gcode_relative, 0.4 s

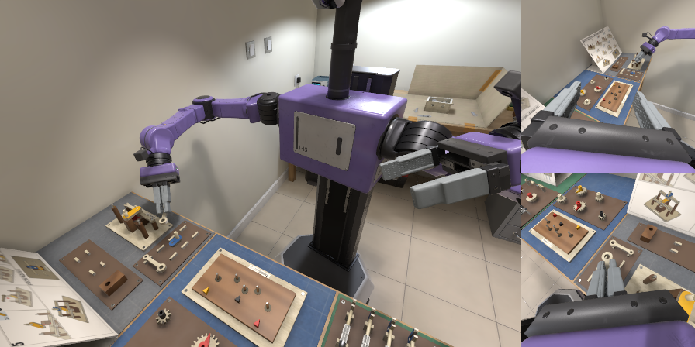R 564 -219 111, 44 61 -66, 81 -59 0, 8. L 380 276 326, 65 -69 -32, -76 -57 -29, 94. Base. Camera 705 318 537, -57 -59 -57, -68 73 -7

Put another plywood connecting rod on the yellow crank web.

T1 G91 G1 X18.8 Y-21.2 Z11.3 A-0.1 B0.0 C-29.5 S0.0
